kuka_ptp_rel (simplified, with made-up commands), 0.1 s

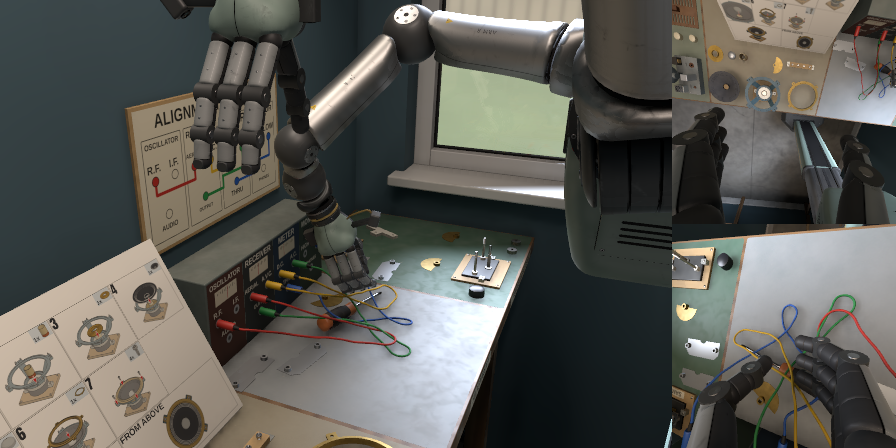R joints 100 14 -134 83 -76 28 53, 475 -226 102, -37 -29 -88, -19 95 -23, 26, tips 0 -23 145, 23 21 146, 0 21 147, -23 21 147. L joints -10 141 41 118 -78 54 -122, 402 272 494, 0 0 -100, 0 -100 0, 126, tips 0 76 145, 23 -74 147, 0 -74 147, -23 -74 147. Torso joints 842. Base. Camera 139 767 622, 34 -87 -37, -93 -36 0

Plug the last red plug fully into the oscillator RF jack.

R: PTP_REL {A1 -0.78, A2 -2.29, A3 -0.73, A4 -2.74, A5 -0.56, A6 0.77, A7 -1.70}
R: GRIP(26.2)
L: PTP_REL {A1 0.00, A2 0.05, A3 0.09, A4 0.03, A5 0.02, A6 0.04, A7 0.11}
